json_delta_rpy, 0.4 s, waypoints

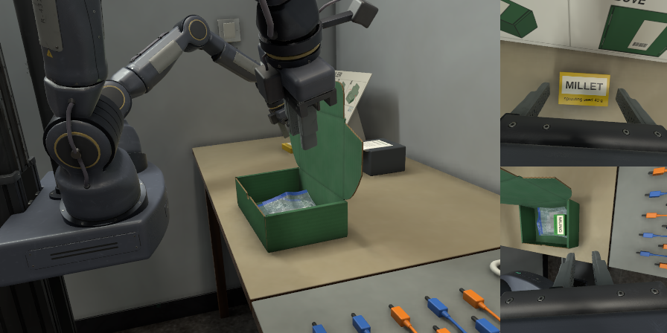R 370 -416 1058, 23 43 -87, 12 -90 -41, 25. L 649 414 849, 34 1 -94, 2 -100 0, 100. Base. Camera 178 -904 1173, 22 93 -29, 97 -25 -8

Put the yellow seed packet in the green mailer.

{"right": {"position": {"x": -0.1, "y": 0.1, "z": 0.1}, "rotation": {"roll": 0.1, "pitch": 0.0, "yaw": 0.0}}, "left": {"position": {"x": 2.9, "y": -2.3, "z": -30.6}, "rotation": {"roll": 0.0, "pitch": 0.1, "yaw": 0.5}, "grip": 1.00}, "base": {"forward": -0.1, "left": 0.0, "turn_left": 0.0}}
